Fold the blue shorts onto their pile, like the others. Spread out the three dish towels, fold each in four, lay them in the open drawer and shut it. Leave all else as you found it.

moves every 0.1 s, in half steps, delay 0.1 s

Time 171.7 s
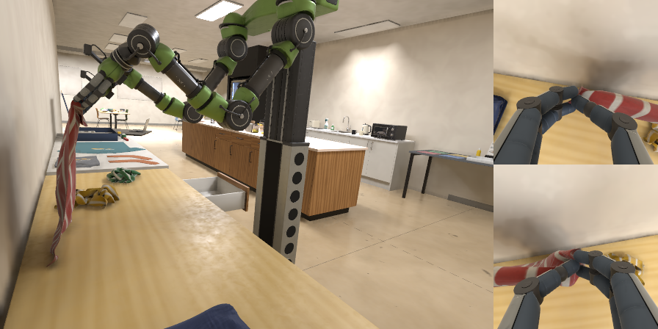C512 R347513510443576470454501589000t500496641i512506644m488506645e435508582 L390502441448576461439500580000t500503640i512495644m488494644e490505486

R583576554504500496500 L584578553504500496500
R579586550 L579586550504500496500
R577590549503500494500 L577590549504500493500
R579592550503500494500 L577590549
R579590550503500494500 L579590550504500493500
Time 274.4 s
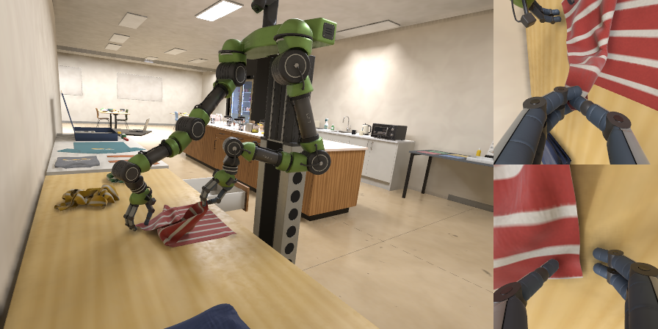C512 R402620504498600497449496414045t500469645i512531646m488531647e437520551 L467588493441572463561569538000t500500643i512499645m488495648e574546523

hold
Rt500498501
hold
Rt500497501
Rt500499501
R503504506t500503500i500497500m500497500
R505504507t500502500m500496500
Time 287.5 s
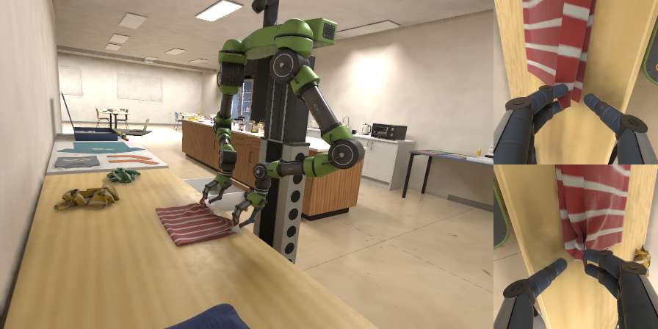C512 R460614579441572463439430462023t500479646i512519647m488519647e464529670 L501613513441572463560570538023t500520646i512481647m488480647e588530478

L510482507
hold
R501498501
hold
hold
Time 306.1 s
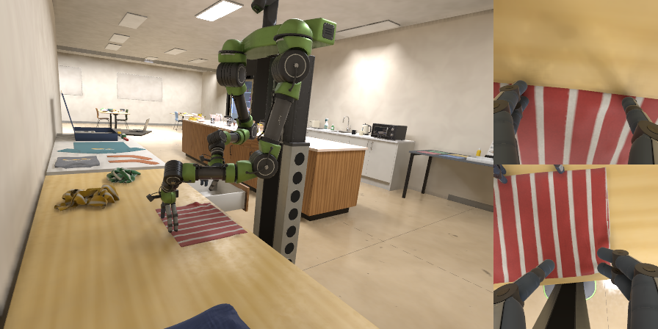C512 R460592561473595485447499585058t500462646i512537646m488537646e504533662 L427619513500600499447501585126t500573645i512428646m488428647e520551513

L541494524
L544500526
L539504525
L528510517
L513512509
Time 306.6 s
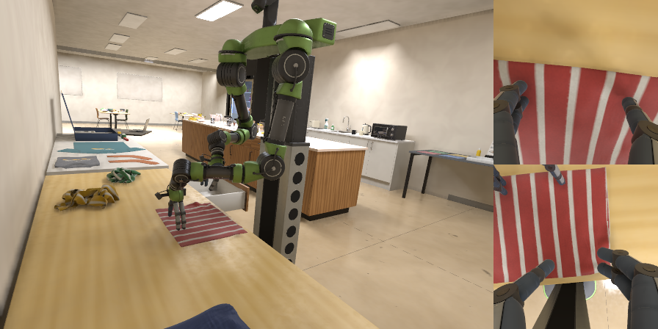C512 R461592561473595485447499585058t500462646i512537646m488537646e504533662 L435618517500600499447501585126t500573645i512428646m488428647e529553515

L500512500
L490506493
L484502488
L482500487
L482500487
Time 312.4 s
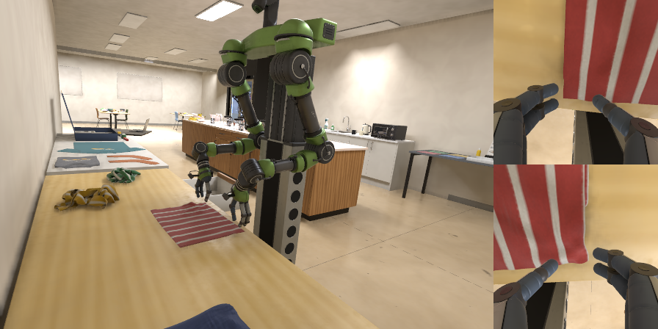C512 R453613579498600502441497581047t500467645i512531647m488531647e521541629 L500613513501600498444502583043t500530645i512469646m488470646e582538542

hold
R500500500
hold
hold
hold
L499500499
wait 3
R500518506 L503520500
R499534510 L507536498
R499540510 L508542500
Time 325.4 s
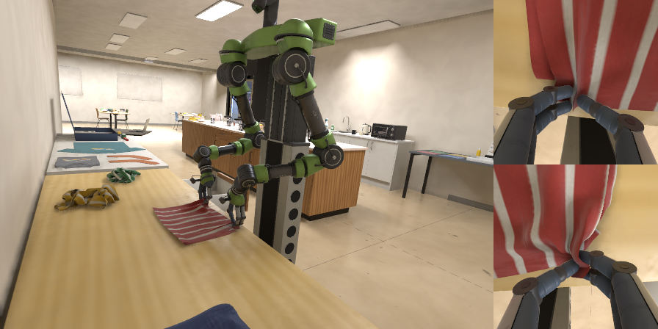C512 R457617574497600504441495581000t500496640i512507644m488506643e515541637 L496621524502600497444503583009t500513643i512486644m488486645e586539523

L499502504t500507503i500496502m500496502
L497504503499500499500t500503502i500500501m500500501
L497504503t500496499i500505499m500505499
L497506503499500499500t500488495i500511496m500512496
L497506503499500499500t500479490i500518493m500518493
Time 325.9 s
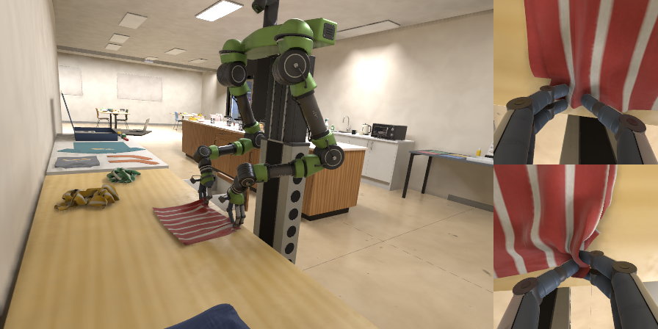C512 R457617574497600504441495581000t500496640i512507644m488506643e515541637 L496620525502600497444504583014t500515644i512483646m488483646e586540522

L497504503499500499500t500480489i500517492m500517492
L496500504t500484492i500514494m500514494
L497500506m500514494
L497502506
Lt500485492i500514494m500514494
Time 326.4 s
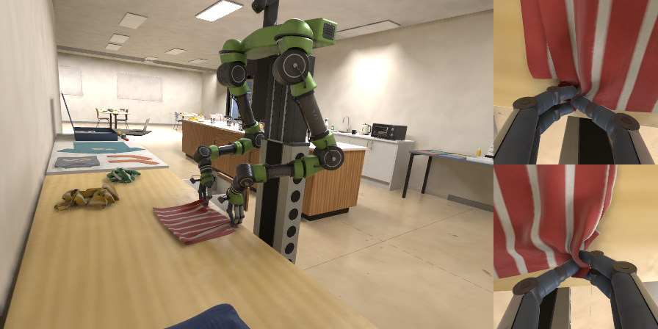C512 R457617574497600504441495581000t500496640i512507644m488506643e515541637 L495621525503600496444505583000t500504640i512492643m488493643e586540520

Li500515494
Lt500484491
Lm500515493
hold
Li500515493
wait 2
R494492495 L493488493499500499500
R488486492501500501500 L485474489
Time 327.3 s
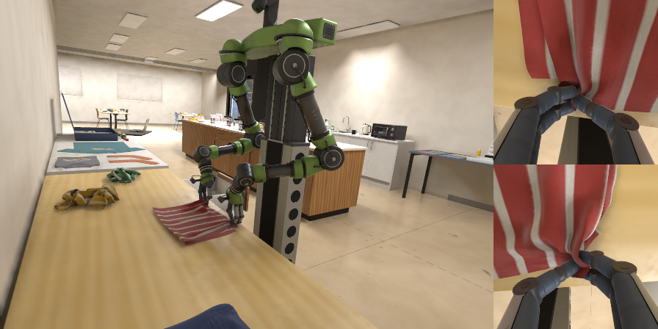C512 R457617574497600504441495581000t500496640i512507644m488506643e515541637 L495621526503600495444505583000t500505641i512493644m488494644e586540519

R482480487 L477460484
R482480487503500500500 L477456484499500499500t500483491
R487484491 L482468487
L490482491499500499500
R497496497 Lm500515493
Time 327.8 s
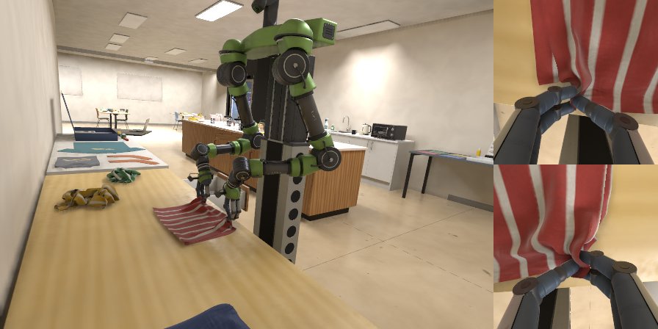C512 R454613572496600505441494581000t500496640i512507644m488506643e513543636 L491614523504600495444507583000t500504641i512493644m488494644e584541521

L499498499t500483490i500516493
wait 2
L500498500
R500492500e500492503 L500492500m500516492e501492499
R500478500e500478503 L500478500e501478499
R500460500e500460503 L501460501e501460499
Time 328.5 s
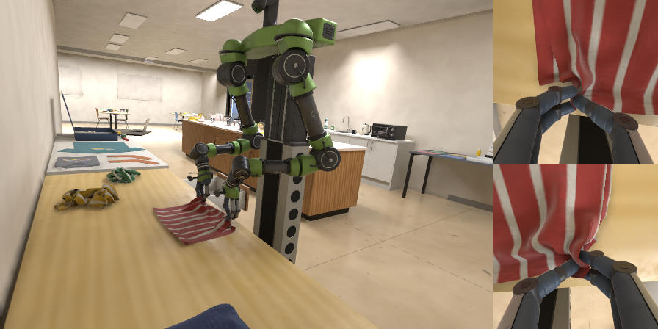C512 R454613572497600505441494581000t500496640i512507644m488506643e512542635 L491613523504600494444507582000t500504641i512493644m488494644e583541521

R500444500e501448501 L501442501e501448499
R500432500e501442501 L500432500e503442500
R500434500e501440501 L500434500e500442500
R500434500e501440501 L500436500e500442500
R500440500e501442501 L500442500e500442500
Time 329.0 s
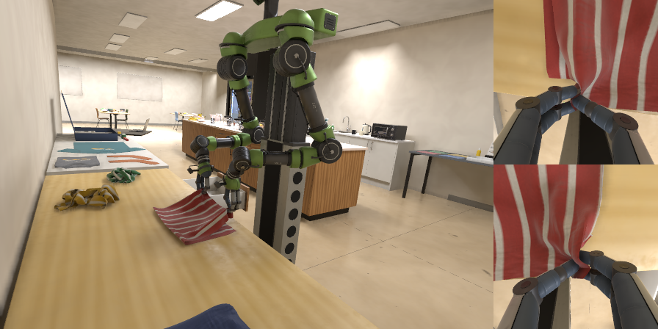C512 R454603572496600505441494581000t500496640i512507644m488506643e512534635 L491603523504600494444507583000t500504641i512493644m488494644e583532521

R500442500e501442501 L500442500e500442500
R500444500e501442501 L500442500e500442500
R500444500e500442500 L500442500e500442500
R499444501e500442500 L500444500e500442500
R499450501e500442500 L500452500e499442499
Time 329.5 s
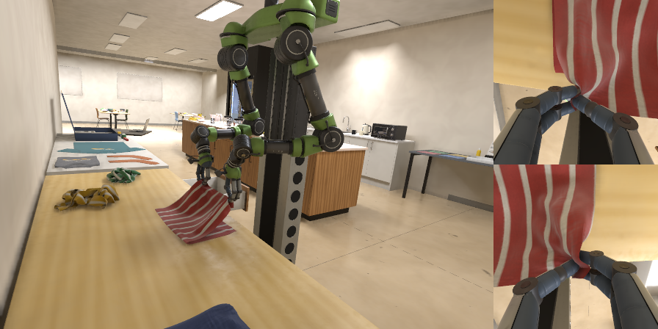C512 R454590572496600505441494581000t500496640i512507644m488506643e512520635 L491590523504600494444507583000t500504641i512493644m488494644e583519521

R500464500e499452501 L500464500e499452499
R500480500
hold
hold
hold
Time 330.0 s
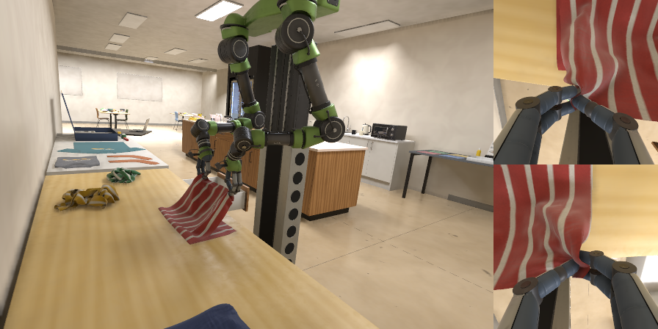C512 R454585572497600505441494581000t500496640i512507644m488506643e512514635 L491585523504600494444507582000t500504641i512493644m488494644e583513521

hold
hold
R490494493499498504500 L488494492497500503500
R477486484495498509500 L474486484495500506500
R458476472491498513500 L452476470491502513500
R442468463487498518500 L437466459487502518500
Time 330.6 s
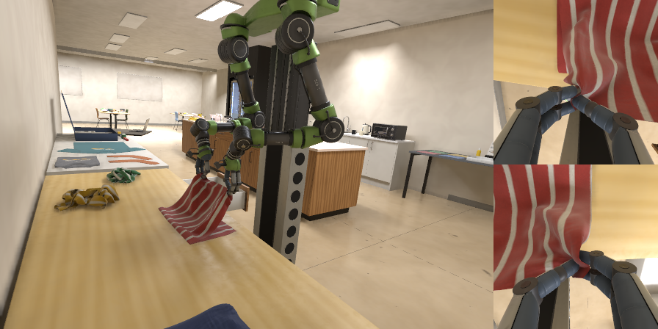C512 R451583570493600503441493580000t500496640i512507644m488506643e511515635 L488583521501600492444507582000t500504641i512493644m488494644e581513522

R432462456485498519500 L426460451487502520500
R427460452485498522500 L421458450485502522500
R427460452485498522500 L421458447485502522500
R427460452484498523500i500485493 L420458448484502523500
R427460452485498522500 L420458448484502521500
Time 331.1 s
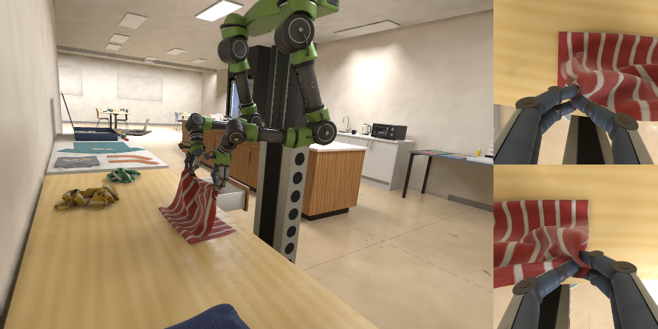C512 R438576562481598495441493580000t500496640i512507644m488506643e508517631 L474576512489598484444507583000t500504641i512493644m488494644e576516523

R424460450485500519500 L421458450485502519500
R424460450487500518500 L420458448487502518500
R420458448488498516500 L420460448488500516500
R420458448488498516500 L420460448488500516500
R420460448488498516500 L420460448488500516500
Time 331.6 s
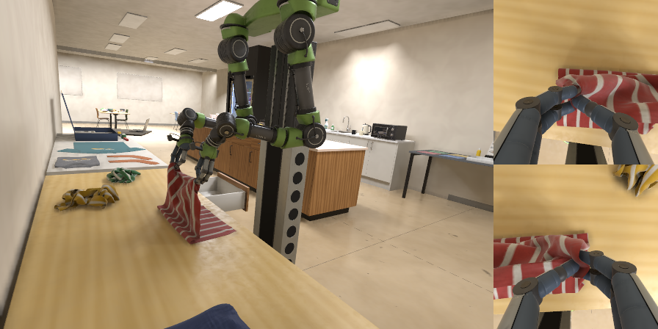C512 R421568551468593485441493580000t500496640i512507644m488506643e498521623 L456568501475594475444507582000t500504641i512493644m488494644e563521523

R420464448489498515500 L420462448489502515500t500482490
R420468448491500513500 L420468448491502513500
R418482447493500510500 L418482447493502510500
R417496446 L415496444i500516492
R414506446 L414508443
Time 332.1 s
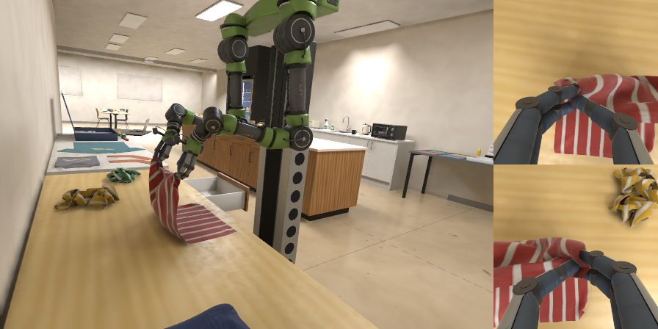C512 R404563540461590480441492580000t500496640i512506644m488506643e486524614 L440563490468590470444507583000t500504641i512493644m488494644e549524520

R414510446 L415510444
R427510452 L427510452
R443508461 L443508464
R466504477 L466504477
hold
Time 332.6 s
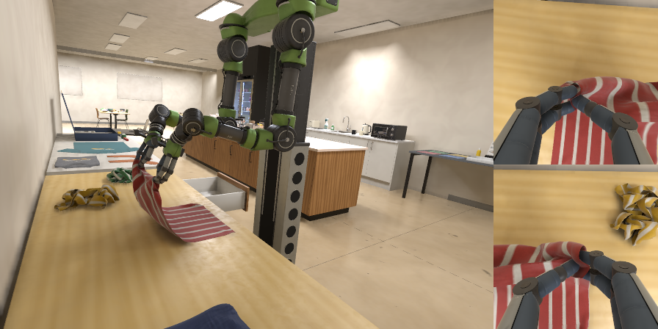C512 R391565532460590480441492581000t500496640i512506644m488506643e475524606 L426565482467590470444507583000t500504641i512493644m488494644e536524515

L497498497
hold
hold
hold
hold
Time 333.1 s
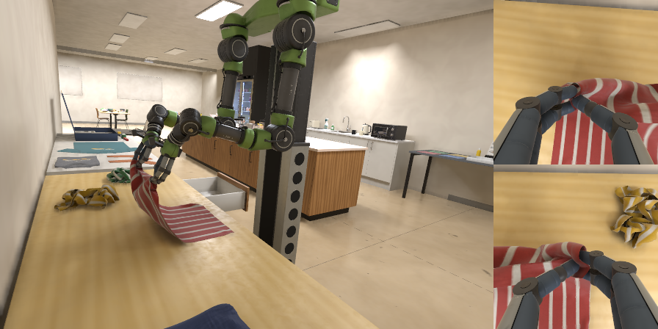C512 R390565531460589479441492580000t500496640i512506644m488506643e472524605 L425565481467589470444507583000t500504641i512493644m488494644e533524514

hold
hold
hold
hold
hold
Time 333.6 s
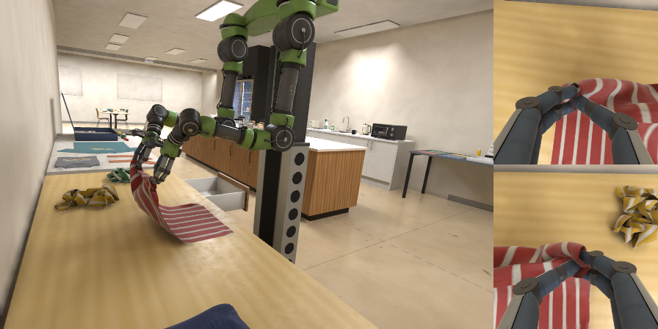C512 R389565531460589479441492580000t500496640i512506644m488506643e472524605 L425565481467589470444507583000t500504641i512493644m488494644e533524514

hold
R512498508 L510500507
R528498517499504499500 L523498513501502501500
R548500530499506499500 L541500524
R564502543499510499500 L552500532501504501500
R573506548499510499500 L561506537503504500500
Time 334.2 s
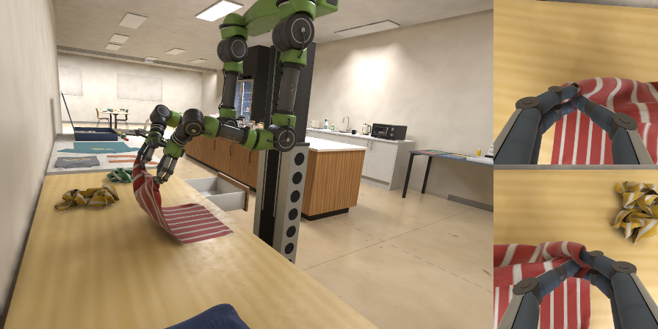C512 R393565534460590480443493582000t500496640i512506644m488506643e476524607 L428565483467590471445507583000t500504641i512493644m488494644e536524515

R574514549500510497500 L564514540504504498500
R573530548503506494500 L565532541506504497500
R569546547504504493500 L567548542505502494500
R567558545505502491500 L567558542505500491500
R567564545507502490500 L568562544507500490500
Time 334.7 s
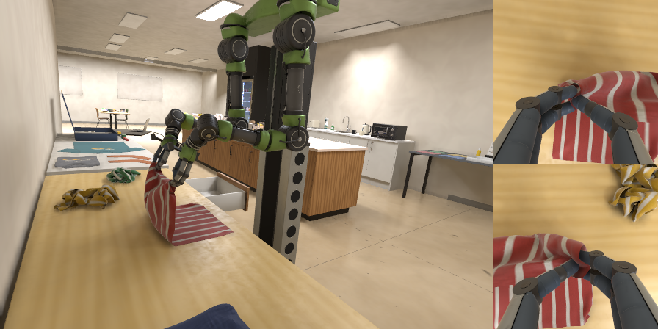C512 R408570543462591482447494584000t500496640i512507644m488506643e489523616 L441570491468591474447505584000t500504641i512493644m488494644e548524520

R570564545507500490500 L568564544507500490500
R570564545507500490500 L570564545507500490500
R568564544507500490500 L568564544507500490500
R568566544507500490500 L568564544507500490500
R566566544508502488500 L567566542508500488500
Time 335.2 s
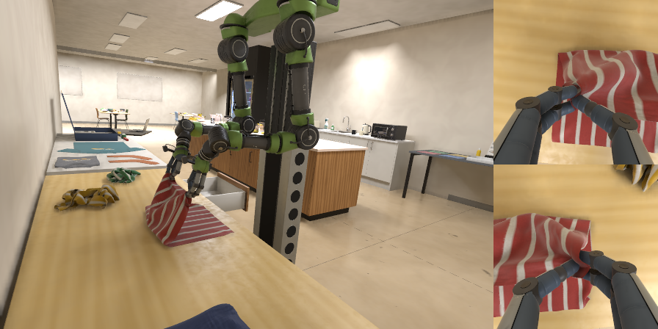C512 R421583551468594487447494584000t500496640i512507644m488506643e498521623 L454583499474594478447505585000t500504641i512493644m488494644e558522523

R564564543507500487500 L565566541508498488500
R561564540508502486500 L561566540509498487500
R561564540508500486500 L561564540509498487500
R560566538511502485500 L560564538511500485500
R560564538511500485500 L560564538509500484500
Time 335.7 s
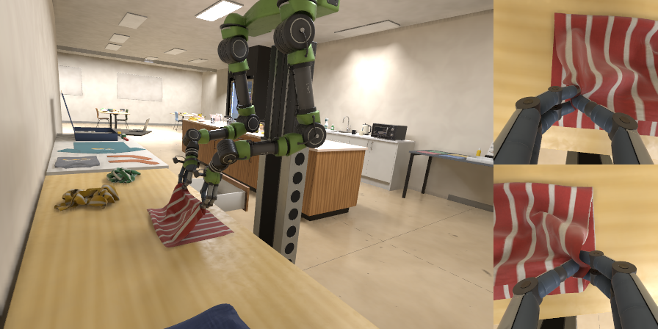C512 R433596559477597492447495584000t500496640i512507644m488506643e504519627 L467596507482597483447505584000t500504641i512493644m488494644e566520524

R557562536511502485500 L557562536509500484500
R552560535509500484500 L552560535509500484500
R547556532508502486500 L548556530509498487500
R544554529508502486500 L545554528509498487500
R539550525509502487500 L539550525509498487500
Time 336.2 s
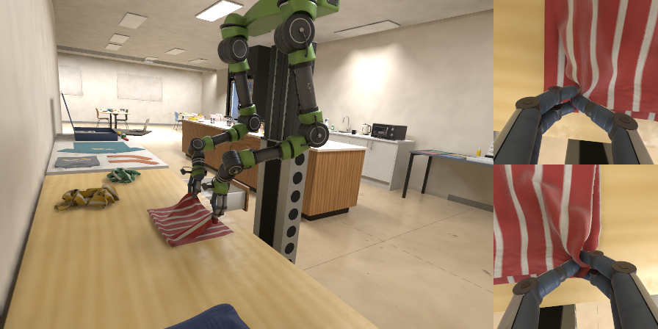C512 R445609567488599499447495584000t500496640i512507644m488506643e506518629 L478609514493599490447505584000t500504641i512493644m488494644e568519523

R535546521509500487500 L535546521509500487500
R526542516508500488500 L526542516508500488500
R519536512507500490500 L519536512507500490500
R512530508 L513530509
R507522507503500494500 L507522507503500494500
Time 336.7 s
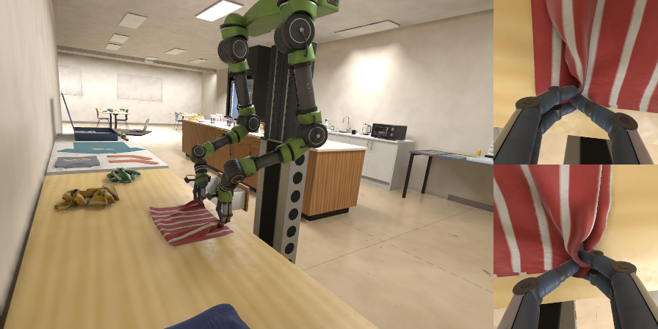C512 R450617570495600504447494584000t500496640i512507644m488506643e504519628 L484617517501600495447505584000t500504641i512493644m488494644e566520522

R506514505 L506514505
hold
hold
hold
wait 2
R499502501t500514493i500486494m500488495 L501502499501500501500i500516492
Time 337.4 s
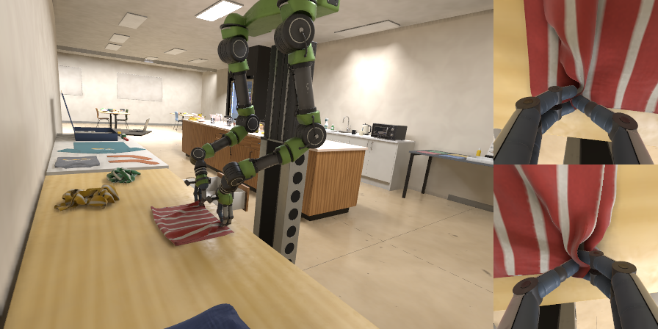C512 R451619571497600504446495584000t500496640i512507644m488506643e503519627 L484619518503600495447506585000t500504641i512493644m488494644e565520522

R499504504497500497500t500511495i500489495m500490496 L503504494503500503500t500489494i500511495m500510495
R497504506t500506498i500493497m500495498 L504504493t500502501i500500499m500499500
R496502507t500495502i500503500m500504501 L507502493t500511504i500492502m500492502
R495500509t500486504i500510502m500511502 L505500494503500500500t500516504i500488502m500488502
R495500509t500487505m500510503 L507500493t500512503i500491502m500491502
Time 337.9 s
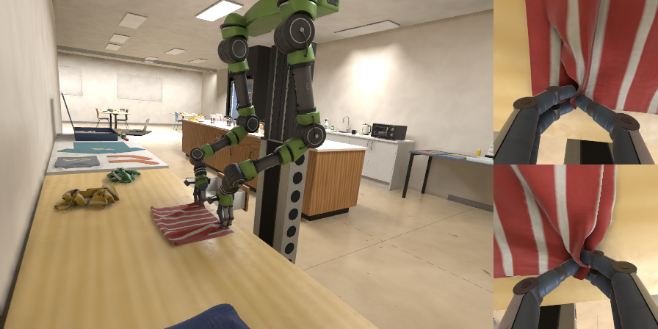C512 R451620571498600503446497584002t500491643i512510645m488510645e504519626 L485620517502600497447504585008t500512644i512487646m488487646e565520523

R495500509t500486503i500512502m500512502 L507500493t500514502i500492501m500491501
R495500509t500493501i500506501m500506501 L505502491m500496500
R495500509t500490500i500509500m500508500 L507502493t500514501i500494500m500494500
R495500509i500504500m500504500 L507502493500500500500
R495500509499500499500t500489500i500510500m500507500 L507502493t500513500i500494500m500494500
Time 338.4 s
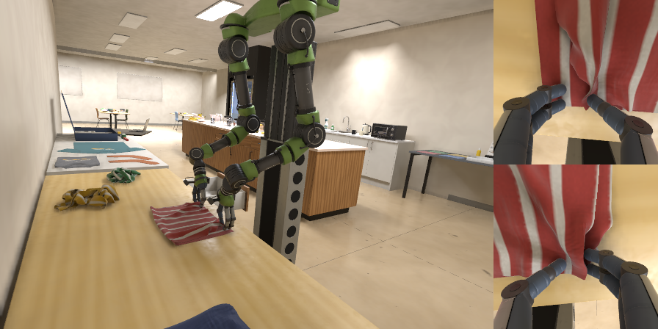C512 R450620573498600503446497584027t500477645i512520646m488522647e504519625 L486619516502600498447503585030t500526645i512478647m488478647e565520525

R495500509t500491500m500504500 L505502491501500501500t500511500i500495500m500495500
R496500507t500489500i500512501m500506500 L504502493t500511500i500494500m500494500
R496500507t500491500i500511501m500506500 L504502493t500509500i500493500m500493500
R496500507t500491500i500506500m500506500 L505502494t500507500m500494500
R495500509t500491500i500504500m500507500 L507502493t500507500i500493500m500493500
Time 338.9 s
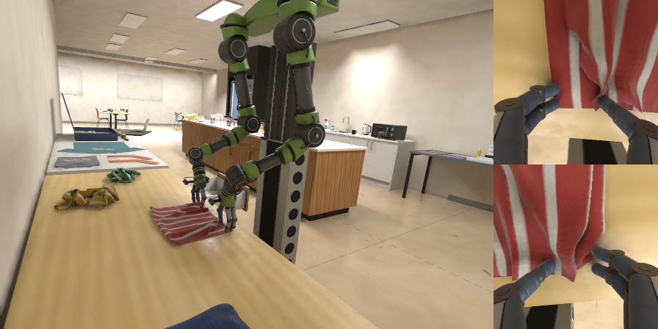C512 R449620574499600502446498584052t500463645i512534647m488530647e505519623 L487619514501600499447502585052t500539645i512470647m488470647e565520526

R495500509i500501500 L507502493
R495500509t500494500i500504500m500507500 L505502491t500506500i500494500m500494500
R495500509 L505502491
R495500509t500498500 L505502491t500502500
Rt500501500
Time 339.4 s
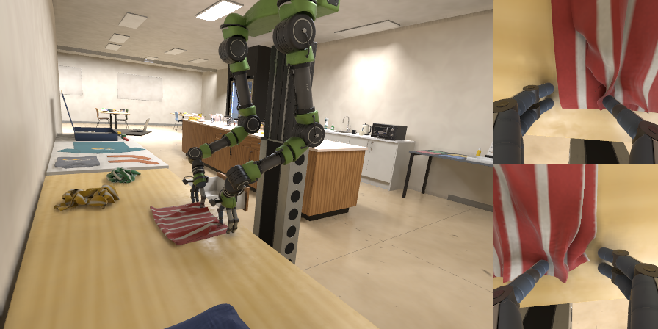C512 R448620576499600502446498584068t500454645i512539647m488538647e506519622 L488620512501600499447501585067t500547645i512462647m488462647e565520528

Rt500502500 L503500497t500498501
Rt500503500 Lt500496501
Rt500504500 Lt500495501
Rt500504500 Lt500494500
Rt500504500 Lt500494500
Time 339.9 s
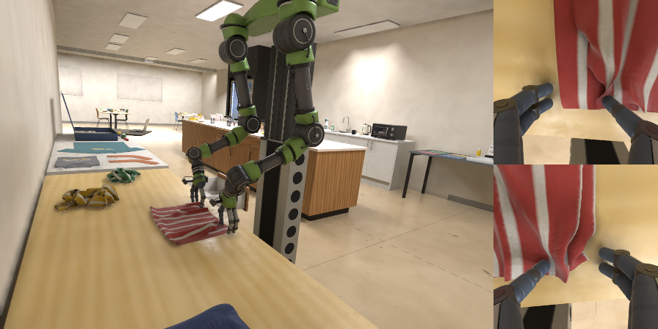C512 R447620577499600502446498584065t500457645i512539647m488539647e506519622 L488619512501600499447501585065t500544646i512462647m488462647e565520528

Rt500503500 Lt500495500
Rt500503500 Lt500496500
hold
R500498500t500500501i500501500m500501500 Lt500498500i500498500m500498500
R500492500 L500496500t500499500
R500486500t500497500i500503500m500503500 L500488500t500502500i500496500m500497500
R500476500t500496500 L500476500t500503500i500497500
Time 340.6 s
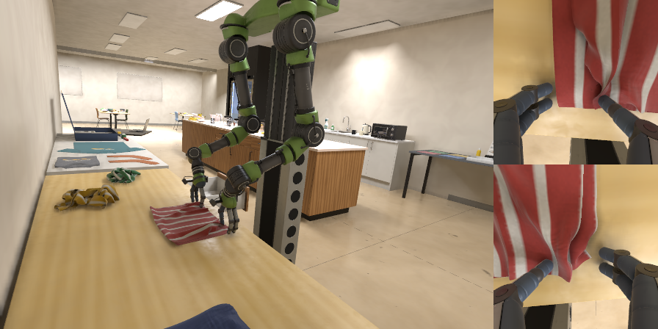C512 R447619577499600502446498584062t500460646i512539647m488539647e506519622 L488619512501600499447501585062t500540645i512461647m488460647e565520528

R501466499497500500500 L497464497499500501500m500498500
R503460497496500502500 L484454494497500506500t500502500
R504460493496500504500t500501500 L468446487493500510500i500501500m500500499
R504460487495500506500t500501500 L451440479491500516500m500501500
R505462483495500509500t500500499 L435436473488500519500t500499500
